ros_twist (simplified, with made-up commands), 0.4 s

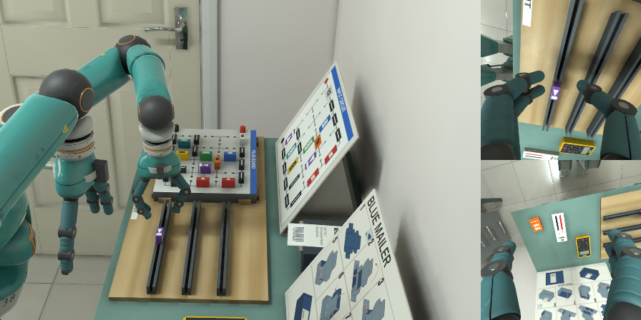R 372 -146 305, 0 0 -100, 0 100 0, 126, tips 0 -75 146, 12 74 147, -12 74 147. L 382 229 90, 0 0 -100, 95 32 0, 45, tips 0 32 145, 12 -31 146, -12 -31 146. Base. Camera 730 -906 931, -13 84 -52, 99 16 2

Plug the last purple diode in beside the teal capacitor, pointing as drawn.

right_twist: {linear: {x: 0.000, y: 0.000, z: 0.000}, angular: {x: 0.00, y: 0.00, z: 0.00}}
right_gripper: {position: 0.126}
right_thumb: {thumb_x: 0.000, thumb_y: 0.000, thumb_z: 0.000}
right_index: {index_x: 0.000, index_y: 0.000, index_z: 0.000}
right_middle: {middle_x: 0.000, middle_y: 0.000, middle_z: 0.000}
left_twist: {linear: {x: 0.007, y: -0.085, z: -0.019}, angular: {x: 0.02, y: -0.02, z: -0.41}}
left_gripper: {position: 0.045}
left_thumb: {thumb_x: 0.000, thumb_y: 0.000, thumb_z: 0.000}
left_index: {index_x: 0.000, index_y: 0.000, index_z: 0.000}
left_middle: {middle_x: 0.000, middle_y: 0.000, middle_z: 0.000}
cmd_vel: {linear: {x: 0.000, y: 0.000}, angular: {z: 0.000}}
